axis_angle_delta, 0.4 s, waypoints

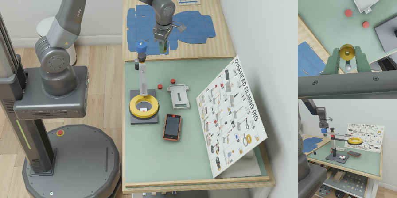R 524 134 198, 0 0 -100, -43 -90 0, 28. Base. Camera 411 -1125 1285, 2 66 -75, 100 -4 -1

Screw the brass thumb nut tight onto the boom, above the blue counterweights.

position: -3.5 -2.6 11.1; rotation: -0.03 0.03 1.00 7.0; gripper: 0.0
base: 0.0 0.0 0.0
